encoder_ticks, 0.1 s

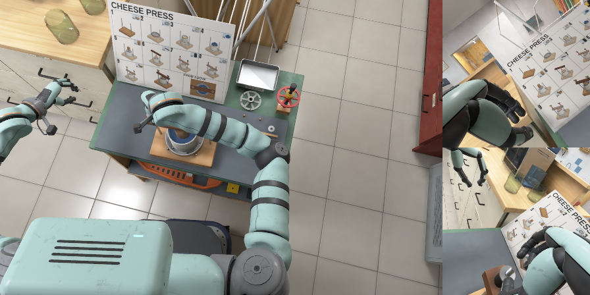R joints 71 23 -48 101 78 -97 84, 478 83 233, -12 20 -97, 89 46 -1, 20, tips 14 17 91, 14 61 91, 5 37 62. L joints 18 71 -12 110 71 -39 34, 537 332 204, 37 -28 -89, -89 17 -42, 15, tips 13 -25 104, 18 -53 105, 4 -53 105. Torso joints 259. Base. Camera 132 -151 1069, 29 2 -96, 6 -100 0
2856,2311,1500,3195,2938,948,3006,20,14,17,91,14,61,91,5,37,62,2252,2855,1912,3299,2861,1605,2436,15,13,-25,104,18,-53,105,4,-53,105,259,0,0,2048

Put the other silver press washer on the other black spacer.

2864,2326,1512,3201,2963,941,2998,19,14,17,91,14,61,91,5,37,62,2253,2854,1912,3299,2861,1604,2437,15,13,-25,104,18,-53,105,4,-53,105,259,0,0,2048
